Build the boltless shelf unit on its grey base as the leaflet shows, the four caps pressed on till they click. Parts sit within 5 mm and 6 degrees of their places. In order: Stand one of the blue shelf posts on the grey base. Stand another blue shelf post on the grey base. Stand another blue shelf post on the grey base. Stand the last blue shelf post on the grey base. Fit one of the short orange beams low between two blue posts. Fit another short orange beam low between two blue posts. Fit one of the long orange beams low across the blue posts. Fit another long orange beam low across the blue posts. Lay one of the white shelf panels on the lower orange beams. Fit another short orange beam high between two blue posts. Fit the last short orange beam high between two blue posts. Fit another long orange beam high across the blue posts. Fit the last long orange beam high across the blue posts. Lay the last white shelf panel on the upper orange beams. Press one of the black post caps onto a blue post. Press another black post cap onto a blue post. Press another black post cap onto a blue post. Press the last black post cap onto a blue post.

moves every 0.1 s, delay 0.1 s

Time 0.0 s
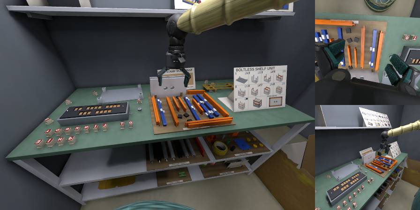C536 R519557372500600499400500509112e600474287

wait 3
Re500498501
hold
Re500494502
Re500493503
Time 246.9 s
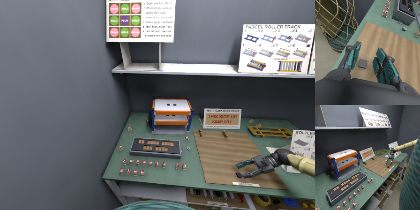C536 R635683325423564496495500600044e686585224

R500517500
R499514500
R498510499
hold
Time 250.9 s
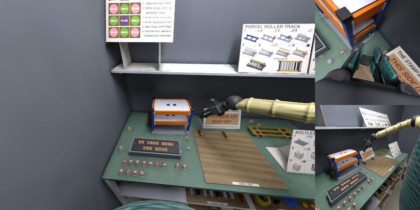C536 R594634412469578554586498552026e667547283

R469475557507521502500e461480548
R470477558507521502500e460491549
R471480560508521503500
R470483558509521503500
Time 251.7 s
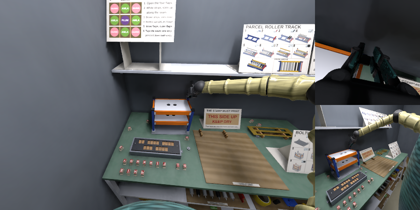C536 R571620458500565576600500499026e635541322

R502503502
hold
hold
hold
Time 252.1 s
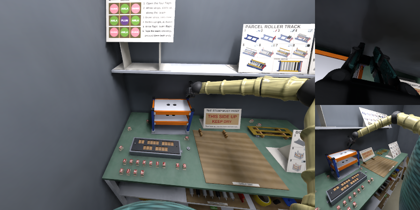C536 R571621460501564577600501498026e634541323

R500501500
R499502499
R498504499
R498505500
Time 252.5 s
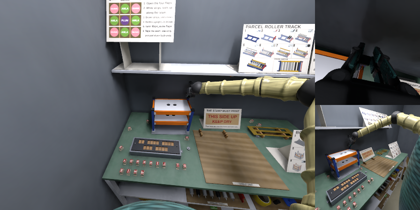C536 R571621460501564577600501498026e634542323

R499505500
R500505500
R500505499
R500508500
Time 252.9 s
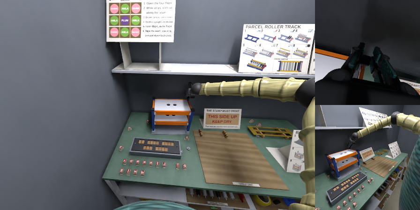C536 R571623460501564577600501498026e634543323

R500510501
R500501501500500500500
hold
hold
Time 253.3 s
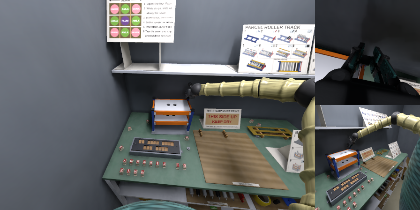C536 R571623460501564577600500498026e634543324

hold
hold
hold
R499497500
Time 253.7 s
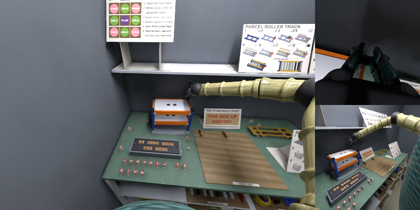C536 R571623460501564577600500498026e634543324

R500496500
R500496499
R499497499
hold
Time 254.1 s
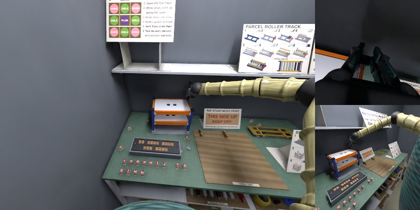C536 R571622460501564577600500498026e634542323

hold
hold
hold
R500500500499500500500
R500502500
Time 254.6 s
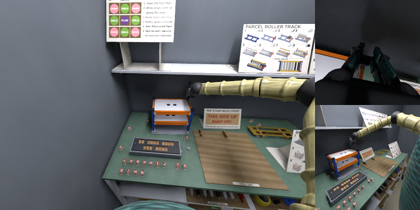C536 R570622460501564577600500498026e634542323

R499503500500500500500
R499505500
R500505500
R500505500
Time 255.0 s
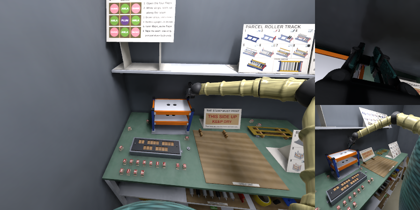C536 R571623460501564577600500498026e634543323

R499505499
R499505499
R499506500
R500506500
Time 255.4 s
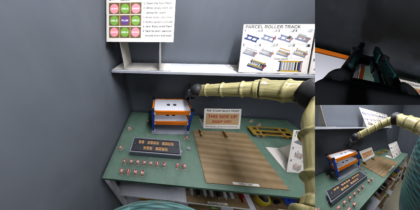C536 R571625460501564577600501498026e634544324

hold
hold
R500503501499500500515
R500500500
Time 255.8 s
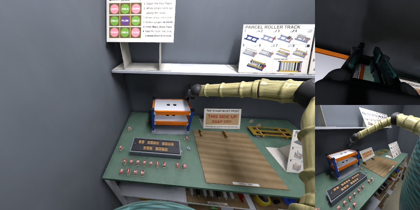C536 R571625460501564577600501498026e634544324

R500497501
hold
hold
hold
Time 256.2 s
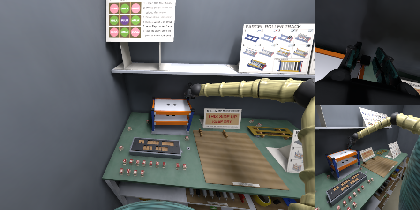C536 R571625460501564577600501498041e634543324

hold
hold
hold
hold
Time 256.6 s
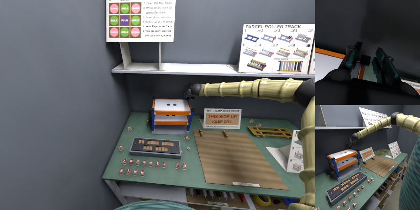C536 R571625460501564577600501498041e634543324

hold
R499492493
R500485485500500500504
R506481476
R512484468500500500512
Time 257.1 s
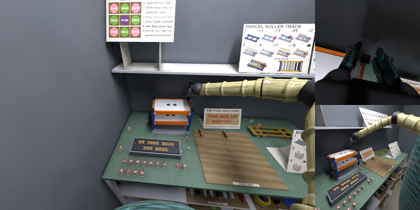C536 R571622457501564577600501498043e636541321

R521487459
R528491453500500500511
R532492449
R532492448499500500511
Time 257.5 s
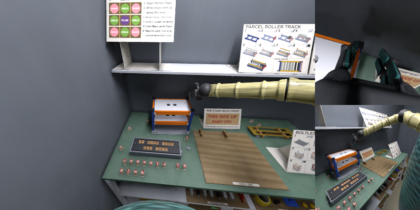C536 R579616440501564577600501498065e649538307

R531493449
R531493448499500500510
R530493449
R529493452500500500506
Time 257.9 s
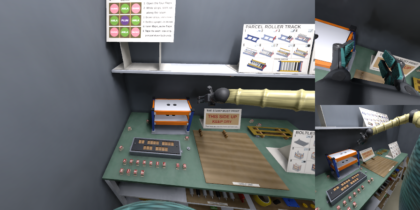C536 R593613418501564577600501498084e665540285

R523494461
R516497473
R508499486
R503499494
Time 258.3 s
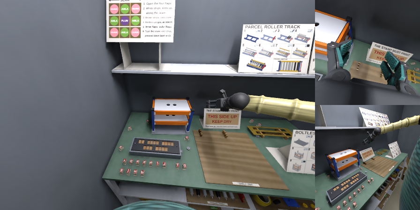C536 R603610401501563577600501498090e675546265

hold
hold
R500500500
hold
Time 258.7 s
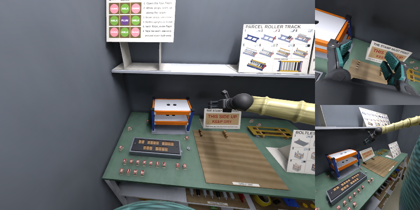C536 R604610400501564577600501498090e676546263

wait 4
R498499500
hold
hold
hold
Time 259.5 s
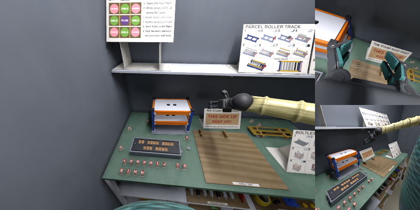C536 R604610400501564577600501498090e676546263

hold
hold
hold
hold
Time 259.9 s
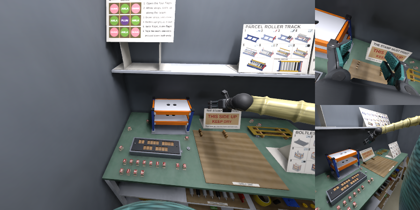C536 R604610400501564577600501498090e676546263

hold
hold
hold
hold
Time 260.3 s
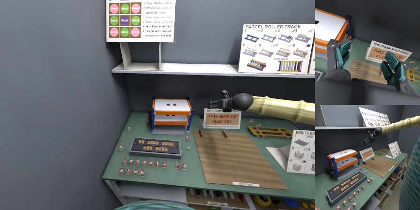C536 R604610400501564577600501498090e676546263

done
